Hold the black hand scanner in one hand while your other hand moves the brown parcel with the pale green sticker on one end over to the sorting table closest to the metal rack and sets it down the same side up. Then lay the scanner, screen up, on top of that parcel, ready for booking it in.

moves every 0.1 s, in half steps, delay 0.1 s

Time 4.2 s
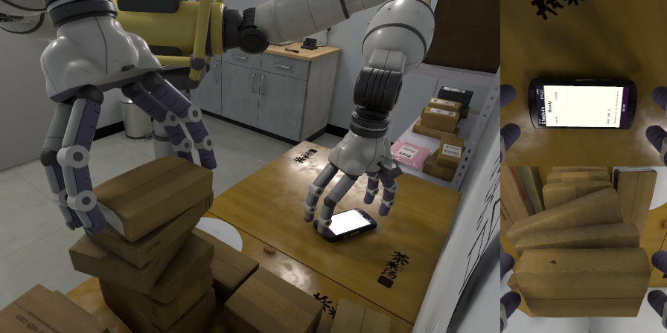C530 R464572356530593477560500580182t529396734i529603735m471604735r471396735e356515456 L572636425500600500410500456180t529603735i529397735m471397735r471603734e614495520

L502530501
L501530498
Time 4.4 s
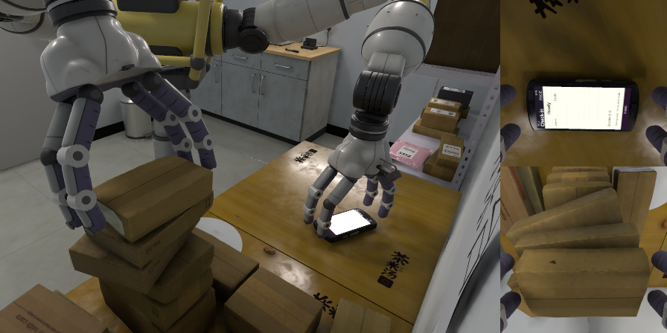C530 R464572356530593477560500580182t529396734i529603735m471604735r471396735e356515456 L572638426500600500410500456180t529603735i529397735m471397735r471603734e613496519

L500524500
L500518500
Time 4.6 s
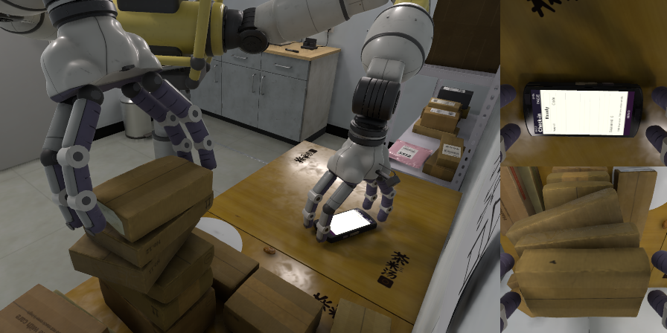C530 R464572356530593477560500580182t529396734i529603735m471604735r471396735e356515456 L572641426500600501410500456180t529603735i529397734m471397735r471603734e613497518

hold
hold
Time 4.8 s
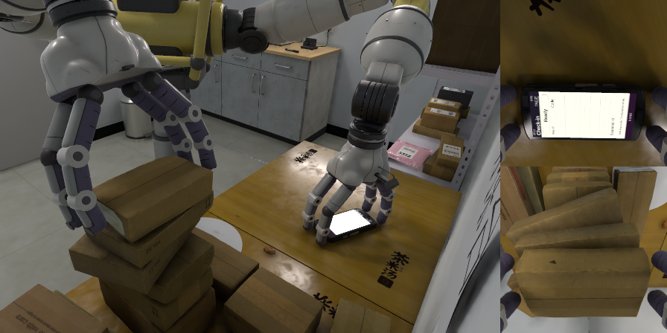C530 R464572356530593477560500580182t529396734i529603735m471604735r471396735e356515456 L572643426500600501410500456180t529603735i529397734m471397735r471603734e613497517

hold
Rt500508500i500495499m500494500r500505499 Lt500493500i500506500m500506500r500494500
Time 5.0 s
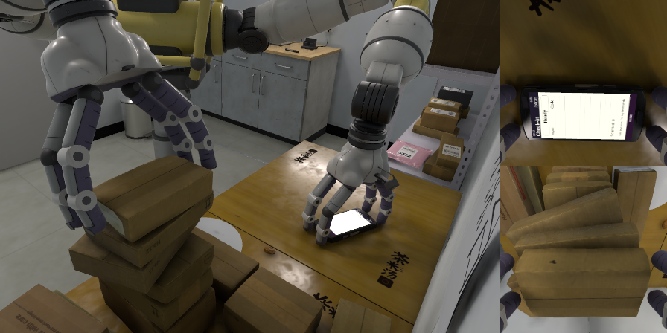C530 R464572356530593477560500580182t529396734i529603735m471604735r471396735e356515456 L572644426500600500410500456180t529603735i529397734m471397735r471603734e613497517

Rt500514500i500489499m500488500r500511499 Lt500487500i500512500m500512500r500488500
Ri500489500m500488500r500511500 Li500512500m500512500r500488500
